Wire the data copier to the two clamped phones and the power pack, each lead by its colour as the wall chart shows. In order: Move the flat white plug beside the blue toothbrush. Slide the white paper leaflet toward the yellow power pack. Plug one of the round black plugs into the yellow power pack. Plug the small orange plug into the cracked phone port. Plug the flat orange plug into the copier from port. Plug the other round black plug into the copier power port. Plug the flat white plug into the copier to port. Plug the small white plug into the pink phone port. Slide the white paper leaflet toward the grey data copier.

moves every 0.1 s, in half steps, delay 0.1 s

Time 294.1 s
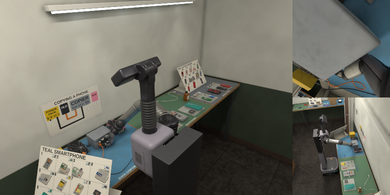C526 R409717522417506445508600498014t509524604i520549604m504553605r491536548e497640528

Rt502497500i500513500m501504500r501499505
R500500498i500509500m501503500r501499504
Ri500505500r500499504
Ri500501500m501503500
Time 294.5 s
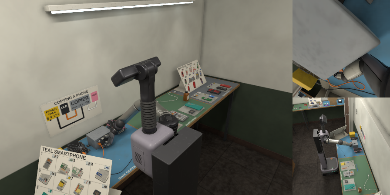C526 R409717522417506445508600498029t512520604i520565605m505557605r492534554e497640528

R506502501i500495501
R514500502i500494501m501504501
R526500502i500494501
R538500500i500497500
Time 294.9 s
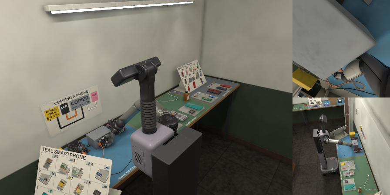C526 R410717522417506445508600498027t512520604i520561606m506558605r491534555e498640528

R552500491
R561500478m499503500
R557500473m499503500
R545500475
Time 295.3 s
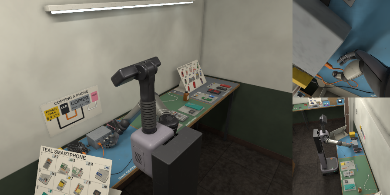C526 R419717520416506445508600498026t512519604i520559605m506559605r491534555e504637530

R527500484
hold
hold
hold
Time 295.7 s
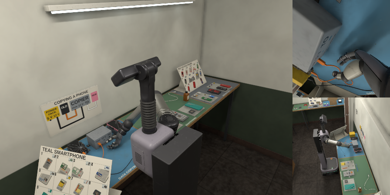C526 R423716518417506445508600498027t512520604i520559605m505559605r491534555e509636531

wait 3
Rm500501500
hold
R501500496
R503494496
R504484499
R506464499
R508444499m500499500
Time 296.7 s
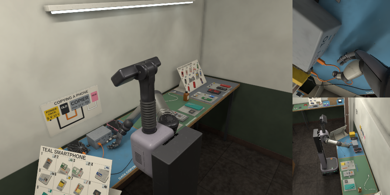C526 R424715518417506445508600498027t512520604i520559605m505560605r491534555e511634531

R512424500
R514412500
R514412500m500499500
R512422500
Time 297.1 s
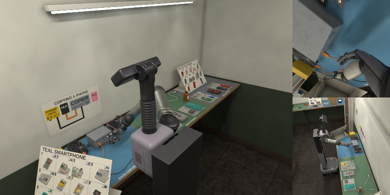C526 R426704519416506445508600498027t512520604i520559605m505559605r491534555e514626530

R510442500
R506460499
R502480498
R500490498
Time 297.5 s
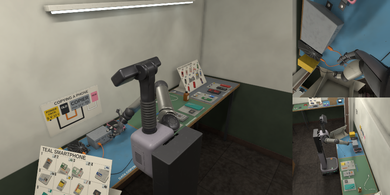C526 R428693519416506445508600498026t512520604i520559605m505559605r491534555e518617528

hold
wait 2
Rt501500501i500501500
Rt501494502i499508502m500494497
Rt501484502i497519502m499484483
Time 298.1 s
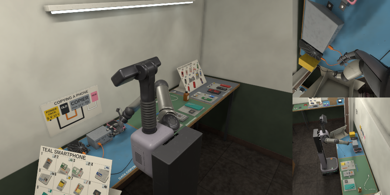C526 R428692519417506445508600498028t512518605i520561606m505557605r491534555e518617527

Rt500476500i496525499m499479468
Rt500477497i495521496m500485467
Rt500485497i495511497m501495476
Ri497505498m501499490
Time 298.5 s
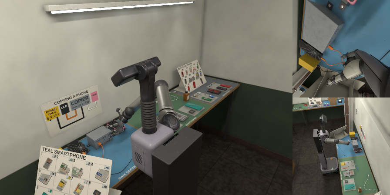C526 R428692519417506445508600498055t513494604i515586605m504536571r491534555e518617527

Rm500500496
Rm500500498
hold
R500498498500502500500t500507501i500493501
R502498500502508500500t500510498i500488497
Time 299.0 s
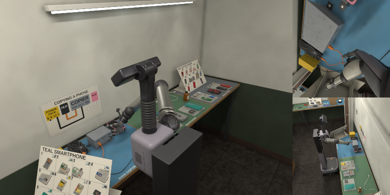C526 R428692519416506445508600498058t513491604i513587604m505536563r491534555e518617527

R503500505506518503500t500512494i500486491
R509500508510530504500t500512488i500488487
R512500514512542504500t500511488i500490490
R515500517515552505500t501511492i501490495
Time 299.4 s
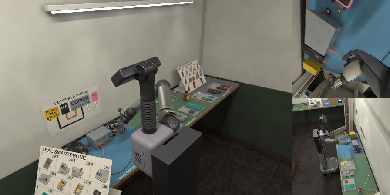C526 R429692521410506456506600501034t513506596i513570594m505536563r491534555e521616527

R519500521522558502500t501511497i501490499
R520500524527560496500t501506499i501495500
R522500524530560489500t500503500i500497500e499482492
R522502524534556481500e468466486
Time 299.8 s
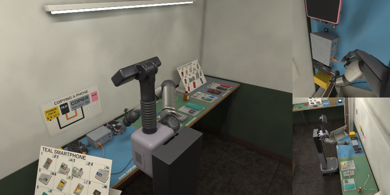C526 R432692527401511495510599514018t514517591i514560591m505536563r491534555e529616527

R524502524537552476500e441450480
R528504525538548470500t500502500i500499500
R532506526539546464500t500500499i500498499m500500499
R536508524535542459500t500506498i501493498m500500498r500500499
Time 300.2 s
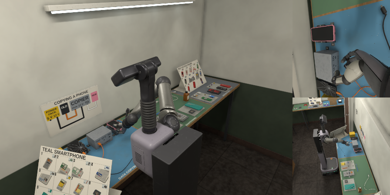C526 R438694533407524529533590529016t514519591i514559591m505536563r491534555e517607523

R539508521534540455500t500501500i500499500m500500499r501500500
R544512517529538450500t501506499i501496499m500500499r500500499
R549516512525538447500t500499501i499504501m500500501r500500501
R555520509517538444500
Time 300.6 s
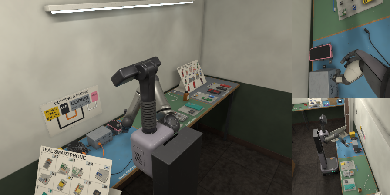C526 R446696537427541555563570532010t514523590i515555590m505536561r491534555e500601513

R562522504510538443500
R571526502502538441500
R578530497493538442500
R582534494485536445500
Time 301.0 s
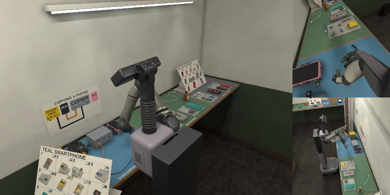C526 R460701539459559569589542517014t514520591i514559591m505536562r491534556e489602509

R587536490476538449500
R591538487469538454500
R592538485466538460500
R584536486467534468500
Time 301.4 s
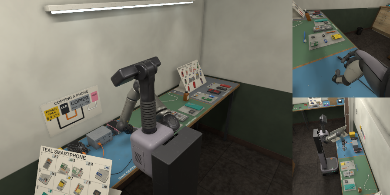C526 R475708537491575565598518494014t514520591i514559591m505536562r491534556e488607512

R569528489471530477500
R548520492478522484500
R530512493487514492500
hold
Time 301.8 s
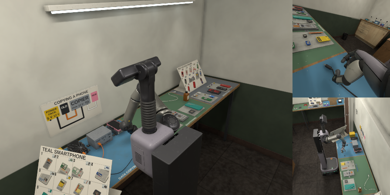C526 R488714535513585550597501475014t514520591i514559591m505536562r491534556e493613519

hold
hold
R504504503500502500500t500502500i500498500
R507512509500504500500t501504499i501497499r500500499
R515528519500506500500t500501500i500498500r501500500
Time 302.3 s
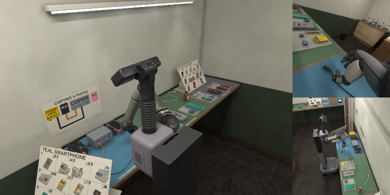C526 R489714535514586550596500473013t514521591i514558591m505536562r491534556e494614519

R520540526500508500500t501504499i501496499m500500499r500500499
R519546530500508500500t500498500i500501500m500501500r500500501
R518546525500508500500t500499501i500501501
R513542518t500498501m500500501
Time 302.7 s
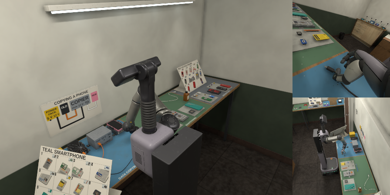C526 R491720539516586549595500469009t514524590i515555591m505536562r492534555e494618522

R508534512
R503524505r500500499
R500516502
hold
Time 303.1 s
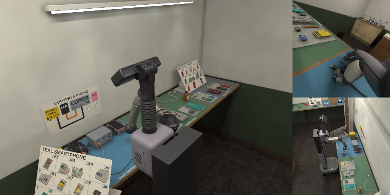C526 R493727542517586548594500467012t514522591i515557592m505537563r492534556e493624523

hold
hold
R496500501t500504500i500496500
R493500503t500505500i500495500
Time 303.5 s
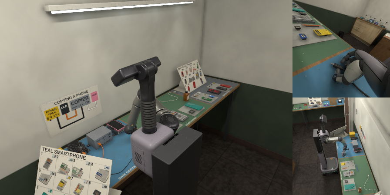C526 R493728542517586548594500467012t514522591i515557592m505537563r492534555e493625524

R493500503i500495500
Ri501495500
Ri501495500
Rt500501500i501495500
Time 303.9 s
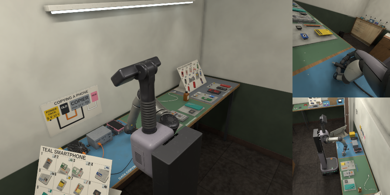C526 R492728543517586548594500467004t515527591i515552592m505536563r492534555e492626524

Rt500502500
Rt500503498i500495497m500500499
Rt502513493i503487491m500500498r500500498
Rt503520487i505481485m500500497
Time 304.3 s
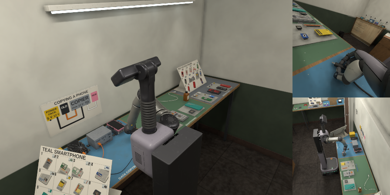C526 R492728543517586548594500467002t515527591i515548592m505536562r492534555e492626524

Rt502516490i503485489m500500497r500500498
Rt501513493i502488493m500500497r500500498
Rt501511495i502490495m500500497r500500498
Rr500500498
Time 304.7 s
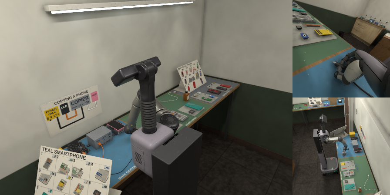C526 R493729543517586548594500467000t515529589i516547591m505536559r492534553e492626524

Ri501489494m500500497r500500498
R498492498
R498484498m500500498r500500498
R498470498
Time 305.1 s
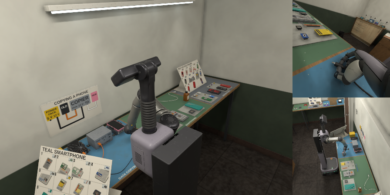C526 R492728543517586548594500467001t514528590i518547591m505536555r492534550e493625523

R494454497502498502500m500501498r500501498
R482442497501492506500
R464434498500484512500
R438436496498470522500
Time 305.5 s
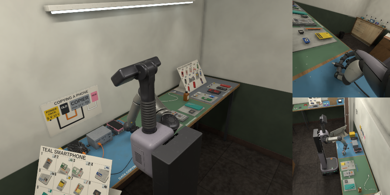C526 R490720543513586549595503470001t514528590i518547591m505537553r492535548e496617522

R418442492497460532500t503512494r500501499
R404454480496452538500
R396468464495448540500
R395482448497446542500
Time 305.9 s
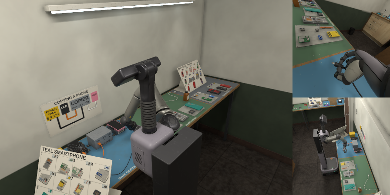C526 R475711541484587547598521494001t514528590i518547591m505537553r492536547e500608519

R395494436497444544500t503513493i500488493
R397502428497444544500t504515491i501486491
R397506426495444544500t504518489i502484489
R397508426495446544500t503520487i503482487
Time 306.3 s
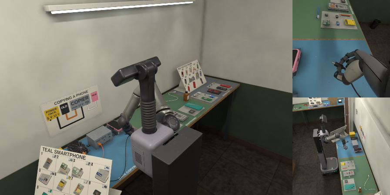C526 R458709532452580536588543521001t515528590i516546591m505537553r492536547e499605517

R398510428495448542500t503522486i505481486
R407518438496452538500t503524484i505479483
R417526452497460532500
R433536475498472524500t503523484
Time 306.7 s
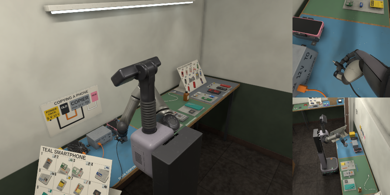C526 R439711519426565514564563545000t516529590i516547591m505537553r492536547e495609517

R451542492500482514500
R469538503499490508500
R483530507
R493516505t502522485i505479484
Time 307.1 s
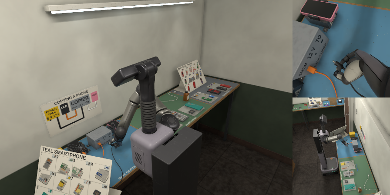C526 R428717515418557502550570552000t516530590i516547591m505537553r492536547e491617520

Rt501518489i504482488m500501499r500501499
Rt501514492i503486491m500501498
Rt500510495i502489494
Rm501500500
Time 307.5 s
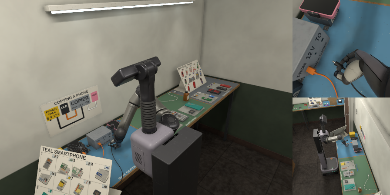C526 R428720516417556502549570552001t516529590i516547592m505538552r492537546e491619520

Rt501511494m500500501
hold
hold
hold
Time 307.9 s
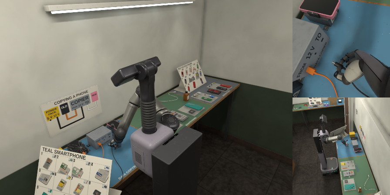C526 R428720516417556502549570552001t515529590i517547592m505538552r492537546e491620520

hold
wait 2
R493498503502502500500
R488500510
R477500518502504500500
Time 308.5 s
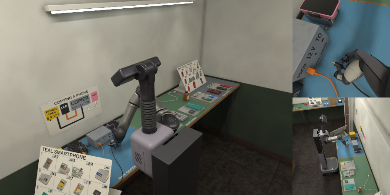C526 R427720517417556503549570552001t515529590i517547592m505538552r492537546e490620520

R469500525502506500500
R464500531504508503500
R464500531504506503500
R471500526504506503500
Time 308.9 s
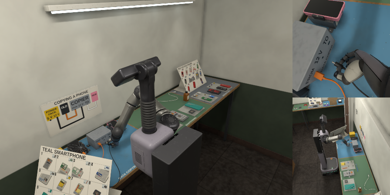C526 R421720522417555507551570551001t515529590i517547592m505538552r492537546e487621519

R481498519
R490498511
R495498503
hold
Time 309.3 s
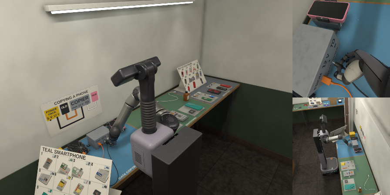C526 R418720525417555508551569551001t515529590i517547592m505538552r492537546e486622518

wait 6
R502498502502486502500
R503496507504476503500
R501496508504478503500
R497496508
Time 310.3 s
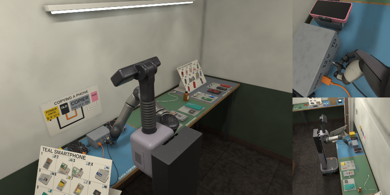C526 R418720526416554503547569555001t515529590i517547592m505538552r492537546e487622519

R493498505502496500500
R493500503
R496500501
R498500502
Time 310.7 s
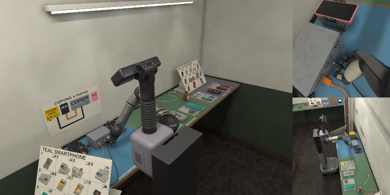C526 R418720527416554500544569558001t515529590i517547592m505538552r492537546e488622520

R498500500498500500500
R498500500496500497500
R498502500495500495500
R498500500497498495500t503513494i502487492r500499501
